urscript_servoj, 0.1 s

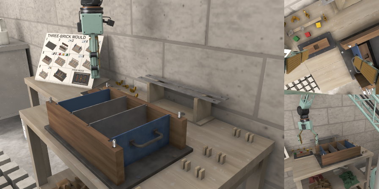R joints -18 39 97 0 44 57, 784 250 162, -2 -1 -100, -62 -78 2, 165. Torso joints 159. Base. Camera 164 -610 448, 68 65 -35, 69 -73 -2
servoj([-0.3208, 0.6842, 1.7007, -0.0007, 0.7757, 0.9917])
rq_move(17)
set_torso([0.159])
set_base([0.000, 0.000, 0.0000])

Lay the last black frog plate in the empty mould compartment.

servoj([-0.3498, 0.7531, 1.6155, 0.0009, 0.7727, 0.7927])
set_base([0.000, 0.000, -0.0001])
